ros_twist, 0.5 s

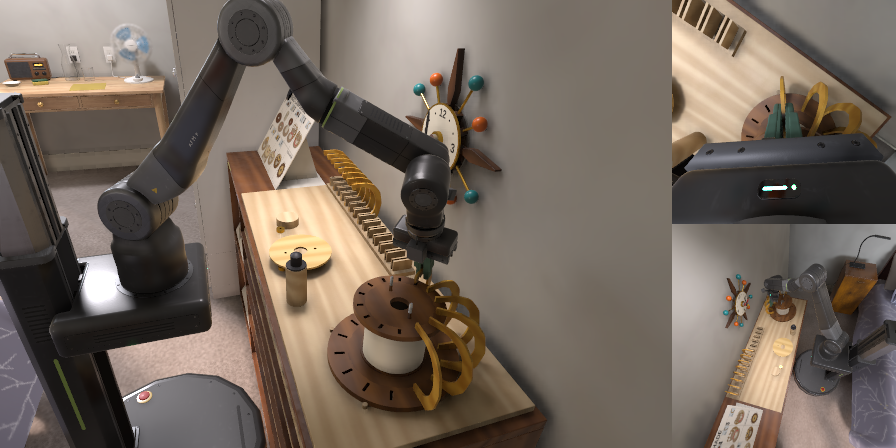R 595 -257 157, 23 18 -96, 62 -78 0, 4. Base. Camera 196 -855 655, 28 82 -49, 95 -31 4

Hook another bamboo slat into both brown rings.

twist: {linear: {x: 0.000, y: -0.001, z: -0.019}, angular: {x: 0.00, y: 0.00, z: 0.00}}
gripper: {position: 0.000}
cmd_vel: {linear: {x: 0.000, y: 0.000}, angular: {z: 0.000}}
